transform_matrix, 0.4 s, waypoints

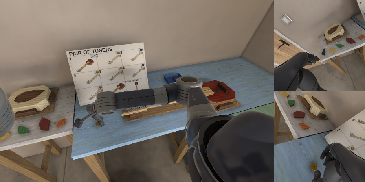R 509 -69 838, 0 0 -100, 97 24 0, 20, tips 17 22 106, 17 71 108, 6 44 75, -10 41 66, -21 39 60. L 423 389 1068, 0 0 -100, -100 0 0, 96, tips 15 12 123, 21 -106 124, 4 -106 125, -13 -107 122, -28 -104 102. Base. Camera 104 -44 1371, 62 -39 -69, -53 -85 0
right matrix: -0.245 0.970 0.002 0.509 0.970 0.245 -0.003 -0.069 -0.003 0.002 -1.000 0.838; gripper: 0.020; thumb: 0.017 0.022 0.106; index: 0.017 0.071 0.108; middle: 0.006 0.044 0.075; ring: -0.010 0.041 0.066; little: -0.021 0.039 0.060
left matrix: 0.000 -1.000 -0.002 0.423 -1.000 0.000 0.001 0.389 -0.001 0.002 -1.000 1.068; gripper: 0.096; thumb: 0.015 0.012 0.123; index: 0.021 -0.106 0.124; middle: 0.004 -0.106 0.125; ring: -0.013 -0.107 0.122; little: -0.028 -0.104 0.102
base: 0.000 0.000 0.000

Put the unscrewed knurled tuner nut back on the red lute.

right matrix: -0.252 0.968 0.003 0.510 0.968 0.252 0.000 -0.071 -0.001 0.002 -1.000 0.801; gripper: 0.021; index: 0.017 0.072 0.107; middle: 0.007 0.044 0.075; little: -0.021 0.039 0.059
left matrix: 0.000 -1.000 -0.001 0.423 -1.000 0.000 0.001 0.389 -0.001 0.001 -1.000 1.068
